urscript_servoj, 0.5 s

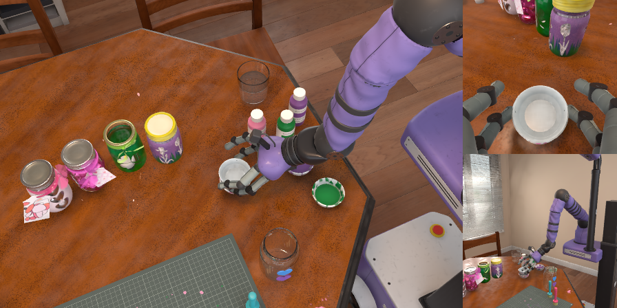R joints -83 49 -6 125 17 -46 94, 247 538 66, 41 69 -60, 86 -51 0, 84, tips 18 -50 147, 18 50 147, -18 39 148, -18 -40 147. Torso joints 537. Camera -229 702 948, 49 -17 -85, -39 -92 -4
servoj([-1.4439, 0.8579, -0.1129, 2.1829, 0.3011, -0.8008, 1.6371])
rq_move(86)
set_thumb([0.018, -0.050, 0.147])
set_index([0.018, 0.050, 0.147])
set_middle([-0.018, 0.039, 0.148])
set_ring([-0.018, -0.040, 0.147])
set_torso([0.537])

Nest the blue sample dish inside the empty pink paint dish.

servoj([-1.4519, 0.9060, -0.1180, 2.1669, 0.2941, -0.8290, 1.6591])
rq_move(85)
set_middle([-0.018, 0.034, 0.147])
set_ring([-0.018, -0.034, 0.147])
